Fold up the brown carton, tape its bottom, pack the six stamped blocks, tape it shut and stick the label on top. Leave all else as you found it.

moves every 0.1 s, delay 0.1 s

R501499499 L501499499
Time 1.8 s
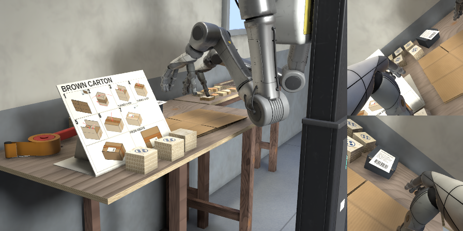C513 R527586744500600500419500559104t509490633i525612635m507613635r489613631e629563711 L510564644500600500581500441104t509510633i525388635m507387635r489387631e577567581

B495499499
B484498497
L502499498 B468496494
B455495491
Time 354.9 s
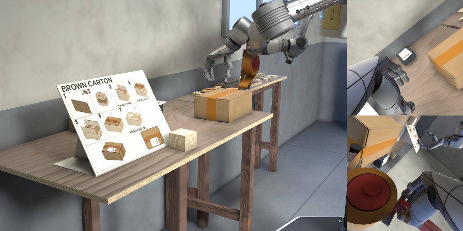C513 R597540795416500555445504416016t516533634i526566635m506564635r488564629e683472835 L548561688498600501584502445047t513481634i525418635m507418635r488417631e578501585

R489488502501498499500t497529489 L502496483501497503500
R479480504500497500500t497529489 L503493468503494506500
R469471505501496500500t497529489 L504490454504491509500e524505461
R462467503501495499500t496529489m500488495 L505489446504489511500e530504456
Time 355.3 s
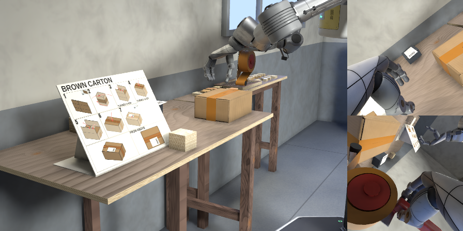C513 R590535796414501552448504415016t516533634i526566635m506564635r488564629e677466836 L548559680492600504587509451047t513481634i525418635m507418635r488417631e582502578

R459468498501495499500t496529489i497487495 L505489444503489511500e534504456
R457472492501495499500t496529489 L505489445503489511500e536503458
R456475488501495500500t496529489 L505489445504488511500e539500459
R457478483500495500500t496529489r501499500 L505489445504488511500e541497461
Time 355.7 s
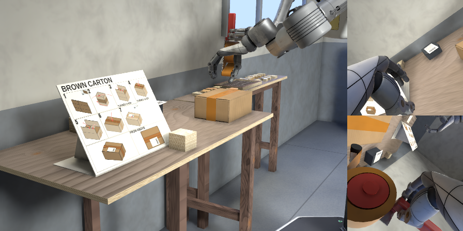C513 R571523795411502545455507411016t516533634i525566635m506564635r488563629e663450834 L549554656475597506591525467047t513481634i525418635m507418635r488417631e597503559

R458481480500495499500t496529489i499486495 L505489445503489511500e543495464
R457483477501494499500t496529489 L505489446503489511500e543492467
R457483475501494499500t496529489e494547505 L504490445504489511500e543488470
R456484474500494499500t496529489r500498500e483545502 L503491451503490510500e538488475
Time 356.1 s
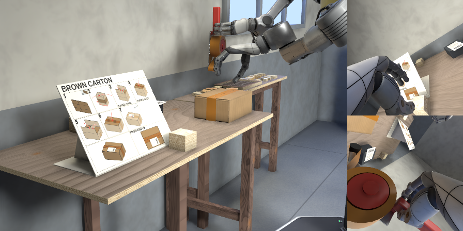C513 R552516786408502539461508408016t516533634i526566635m506564635r489564630e664461836 L551549634459591506590541483047t513481634i525418635m507418635r488417631e615501544

R456485473500494499500t496529489e474541499 L503493462502492508500e529491482
R457485472500494499500t496529489e466534497 L502495476502495505500e517492490
R458485471500493499500t496529489r500497499e460526494 L501498489501497502500
R459485469501493499500t496529489 L501499497500499501500
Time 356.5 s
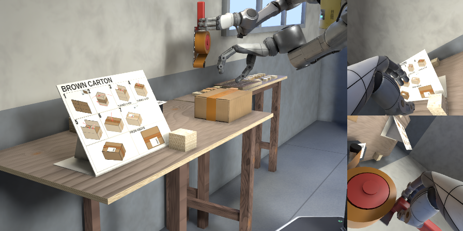C513 R533510775405504532469508405016t516533634i526566635m506564635r489564630e654478836 L551546620450587504586550494047t513481634i525418635m507418635r488417631e628496535

R460485467501493499500t496529489
R462486465501494499500t496529489
R464487462500494499500t496529489
R467488460500494499500t496529489
